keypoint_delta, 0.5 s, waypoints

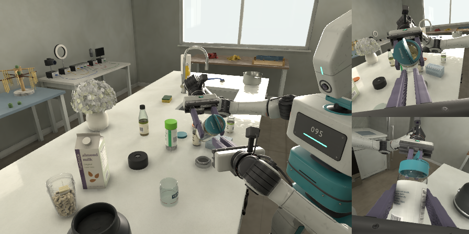R 119 391 734, 20 43 -88, -98 0 -22, 63. L 133 388 666, -19 21 96, 98 0 19, 15. Base. Camera 686, -1 41 91, 100 1 0

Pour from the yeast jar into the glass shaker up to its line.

R500500500491499498510499502 L498477513499499501499499500 B500500500
